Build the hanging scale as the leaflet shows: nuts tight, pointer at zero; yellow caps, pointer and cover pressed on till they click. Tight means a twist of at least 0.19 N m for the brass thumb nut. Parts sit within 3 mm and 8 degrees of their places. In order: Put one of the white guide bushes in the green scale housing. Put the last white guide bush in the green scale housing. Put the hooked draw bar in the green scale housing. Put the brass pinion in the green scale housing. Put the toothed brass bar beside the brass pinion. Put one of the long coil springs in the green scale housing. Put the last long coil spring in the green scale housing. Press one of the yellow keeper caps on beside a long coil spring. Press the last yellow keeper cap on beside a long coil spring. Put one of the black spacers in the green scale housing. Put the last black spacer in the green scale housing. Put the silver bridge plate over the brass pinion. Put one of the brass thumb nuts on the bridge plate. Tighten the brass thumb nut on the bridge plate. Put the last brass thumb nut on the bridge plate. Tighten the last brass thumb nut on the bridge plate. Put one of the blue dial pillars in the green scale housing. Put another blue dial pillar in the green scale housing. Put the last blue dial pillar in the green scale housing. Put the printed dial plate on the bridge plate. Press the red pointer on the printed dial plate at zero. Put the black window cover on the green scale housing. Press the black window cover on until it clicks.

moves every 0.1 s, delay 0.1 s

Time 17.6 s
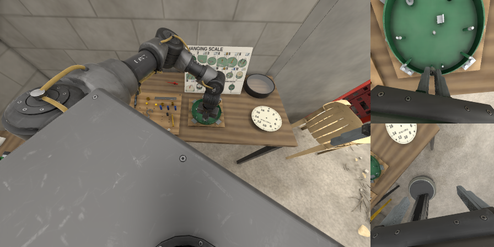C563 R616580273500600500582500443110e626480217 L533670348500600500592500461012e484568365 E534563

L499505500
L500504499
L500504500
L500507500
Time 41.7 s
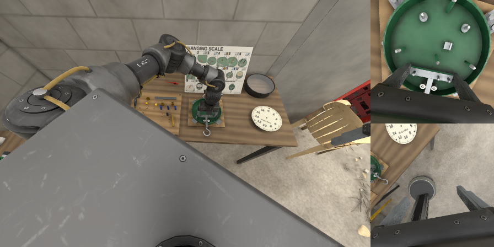C563 R616580273500600500582500443110e626480217 L537675358500600500600500494095e486571363 E534563

hold
hold
L500500499500500500510
L500500500500500500505
hold
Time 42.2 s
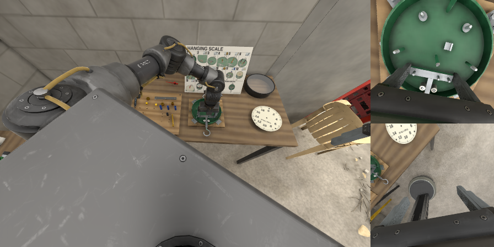C563 R616580273500600500582500443110e626480217 L537676359500600500600500494099e487572363 E534563

hold
L500499499
L500493500
L500484500
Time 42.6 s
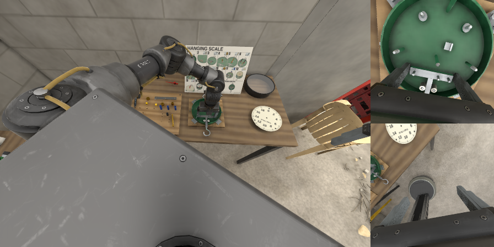C563 R616580273500600500582500443110e626480217 L537676359500600500600500494100e487572363 E534563

L499472500
L496465501500500500460
L481469508500500500460e481476513
L464480515500500500460
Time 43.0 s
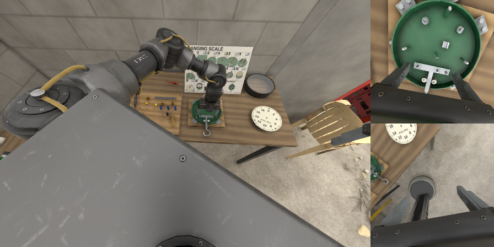C563 R616580273500600500582500443110e626480217 L536667359500600500600500494100e484566366 E534563

L450491521499500500460
L446497523499500500460
L445500523500500501466
L446500522
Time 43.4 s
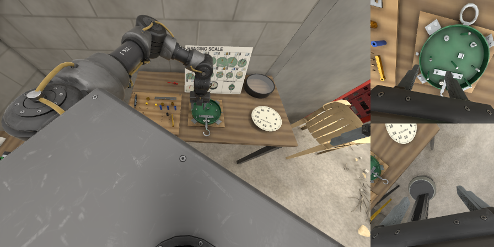C563 R616580273500600500582500443110e626480217 L519662366501600500600499494058e467561372 E534563

L447500522e451492504
L447500522e450492501
L447501523e454492499
L447504522
